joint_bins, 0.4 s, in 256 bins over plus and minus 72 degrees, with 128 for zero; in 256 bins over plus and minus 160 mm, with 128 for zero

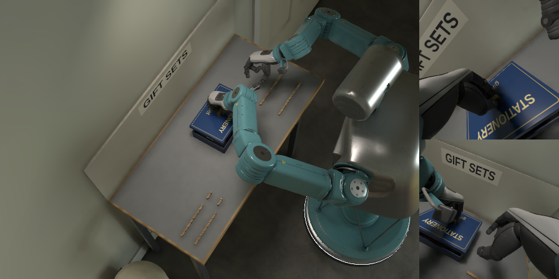R joints 85 29 -50 124 48 -104 89, 534 -71 162, 9 37 -92, 98 -18 2, 21, tips 15 21 124, 16 72 126, 7 43 74. L joints 134 18 -121 97 77 -56 78, 611 59 95, -1 4 -100, -99 12 2, 5, tips 16 -37 124, 25 -57 126, 6 -58 125. Torso joints 164. Base. Camera 194 831 1799, 22 -35 -91, -91 -40 -7

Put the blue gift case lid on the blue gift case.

128 128 128 128 128 128 128 58 128 128 128 128 128 128 128 128 128 126 126 127 126 130 126 126 0 128 128 128 128 128 128 128 128 128 128 128 128 128
